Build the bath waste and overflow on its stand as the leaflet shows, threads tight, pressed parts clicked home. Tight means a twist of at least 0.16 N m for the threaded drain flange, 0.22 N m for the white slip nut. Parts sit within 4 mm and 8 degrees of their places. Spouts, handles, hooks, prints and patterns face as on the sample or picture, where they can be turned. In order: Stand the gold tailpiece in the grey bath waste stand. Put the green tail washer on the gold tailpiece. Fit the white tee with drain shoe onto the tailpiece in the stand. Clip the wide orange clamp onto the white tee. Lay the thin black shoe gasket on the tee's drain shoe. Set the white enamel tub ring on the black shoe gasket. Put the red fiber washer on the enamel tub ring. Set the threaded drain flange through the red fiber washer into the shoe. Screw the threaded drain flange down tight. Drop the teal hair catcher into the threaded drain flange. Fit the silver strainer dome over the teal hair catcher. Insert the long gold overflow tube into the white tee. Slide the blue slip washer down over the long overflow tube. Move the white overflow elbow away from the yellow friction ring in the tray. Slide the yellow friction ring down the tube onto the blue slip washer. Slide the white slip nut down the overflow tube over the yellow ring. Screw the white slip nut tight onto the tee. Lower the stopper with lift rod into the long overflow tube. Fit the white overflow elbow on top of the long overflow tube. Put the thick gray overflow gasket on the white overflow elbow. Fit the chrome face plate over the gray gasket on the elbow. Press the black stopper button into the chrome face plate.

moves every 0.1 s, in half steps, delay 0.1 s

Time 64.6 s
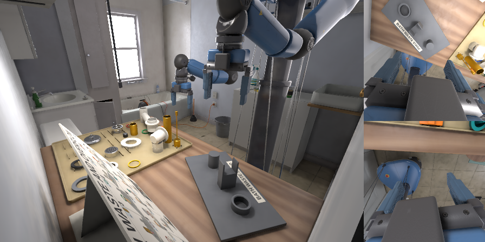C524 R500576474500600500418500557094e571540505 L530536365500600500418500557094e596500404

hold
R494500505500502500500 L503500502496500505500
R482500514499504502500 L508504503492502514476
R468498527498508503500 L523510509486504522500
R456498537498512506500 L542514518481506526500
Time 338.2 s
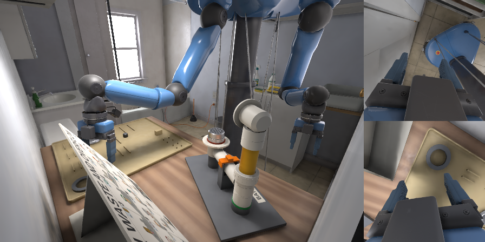C524 R430587364495599487403498522082e494546424 L627603401497599488424505564070e650560484

R449540473515506497500
R462532478514504495500
R480520485511502495500
R493506493
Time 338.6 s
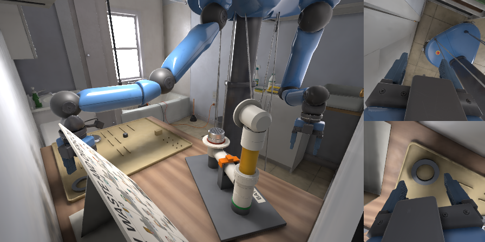C524 R420596359499600499403500526082e482530413 L627603401497599488424505564070e650560484

hold
R502498499500500500500
hold
hold
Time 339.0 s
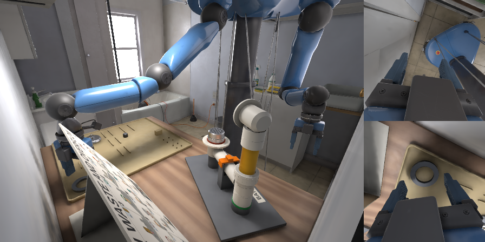C524 R419596359500600500403500526082e479526411 L627603401497599488424505564070e650560484

R498514497496500501496
R497528495492500503500
R499530498494500502500
R500526500
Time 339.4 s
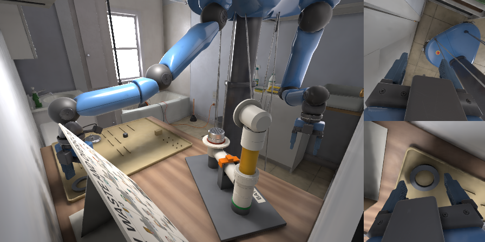C524 R419600358499600497403500526082e479527411 L627603401497599488424505564070e650560484

R498520501498500501500
R500514500498500501484
R500508500
hold
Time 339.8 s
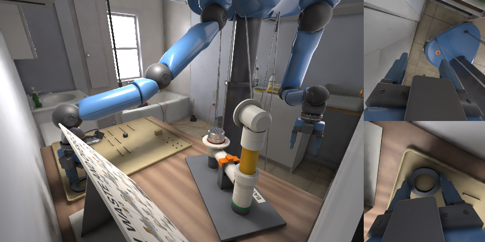C524 R419604358498600495403500526063e479526411 L627603401497599488424505564070e650560484

R500502500500500500497
hold
hold
R503500500
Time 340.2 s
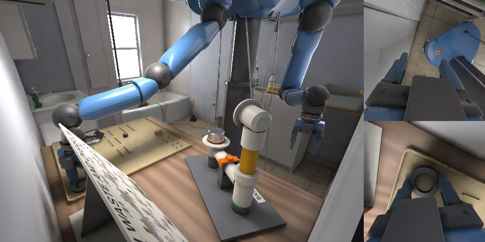C524 R419604358498600495403500526060e479526411 L627603401497599488424505564070e650560484

R502490499
R500476500
R500454500497500502503
R503436498491502504500
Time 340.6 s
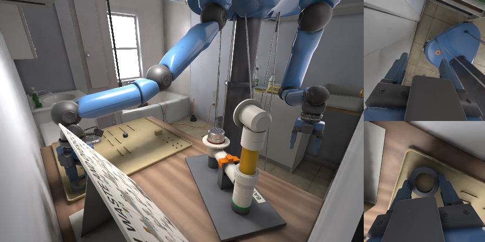C524 R419601358498600495403500526060e479527412 L627603401497599488424505564070e650560484

R509420496481506508500
R514408495474510508497
R519398496473510504500
R525392494474510501500
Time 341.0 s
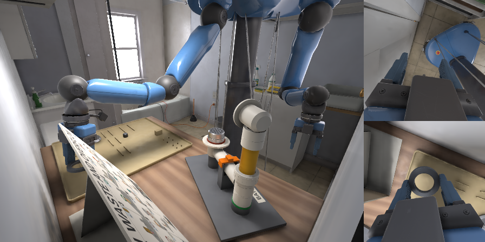C524 R421582357492598480405498531063e486538418 L627603401497599488424505564070e650560484

R535390495472512498509
R541392493467514494500
R549394493466514490500
R557396494464514487500
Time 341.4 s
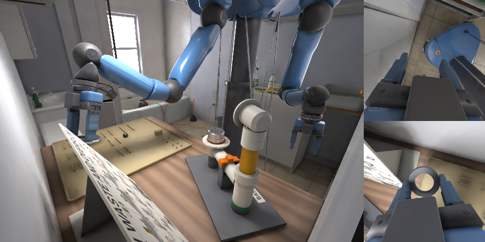C524 R429558356491591459409509540062e489543423 L627603401497599488424505564070e650560484

R564400494463514482500
R573406495462514478500
R580410492462514473500
R589416494458514468500
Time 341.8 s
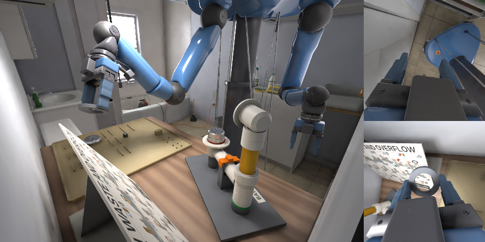C524 R444536355496577436416533544062e492546427 L627603401497599488424505564070e650560484

R594424495457512467500
R599430494457510464500
R606438494458508461500
R611448495458506461500
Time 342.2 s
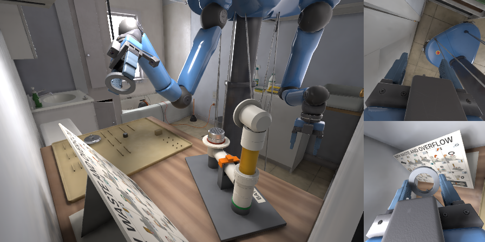C524 R465520354506552415433565536062e499552432 L627603401497599488424505564070e650560484

R614462495459504460500
R615474497464504459500
R615488497465502461500
R614502495465498464500
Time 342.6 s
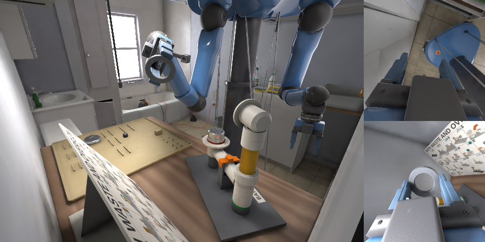C524 R491513353513523404457589516062e517560442 L627603401497599488424505564070e650560484

R610518496470496468500
R603534496474496470500
R594552495480498472500
R585568492487498475500
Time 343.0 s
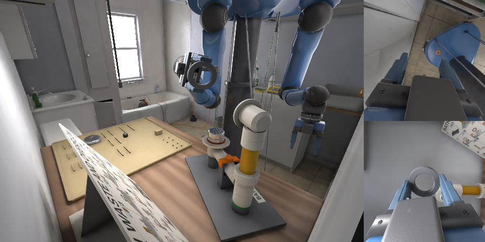C524 R515518352518498402481598494062e538563463 L627603401497599488424505564070e650560484

R569578490494498477500
R551582489502498482500
R533568491511498487500
R520550493517498490500
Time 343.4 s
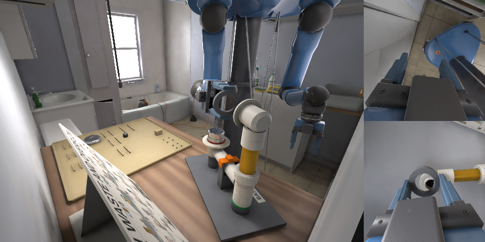C524 R529535349518493402496600492062e542561480 L627603401497599488424505564070e650560484

R509528496514500495500
hold
hold
hold
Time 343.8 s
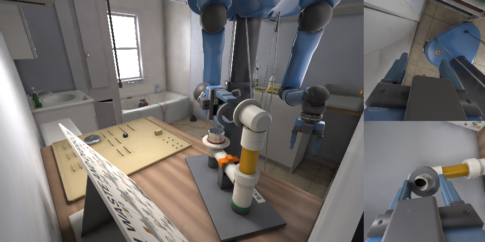C524 R531540349518500402500600500062e541561481 L627603401497599488424505564070e650560484

hold
R506494498508498501500
R515488497518498504500
R522484497529500506500
R524482495533500506500
